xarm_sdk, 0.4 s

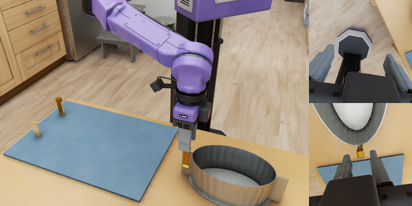R 500 -409 870, 0 0 -100, 68 -73 0, 36. L 481 -13 1109, 0 0 -100, 0 -100 0, 94. Base. Camera 959 -703 1349, -75 34 -56, 42 91 -1
right.set_servo_cartesian([500.3, -408.6, 869.9, 179.9, -0.1, 43.2])
right.set_gripper_position(323)
left.set_servo_cartesian([480.7, -13.1, 1109.3, -180.0, 0.0, 0.0])
left.set_gripper_position(850)
base.move(0.0, 0.0, 0.0)

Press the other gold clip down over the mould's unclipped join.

right.set_servo_cartesian([433.8, -450.0, 905.5, 179.9, 0.0, 43.2])
left.set_servo_cartesian([480.2, -12.9, 1109.5, -180.0, 0.0, 0.0])
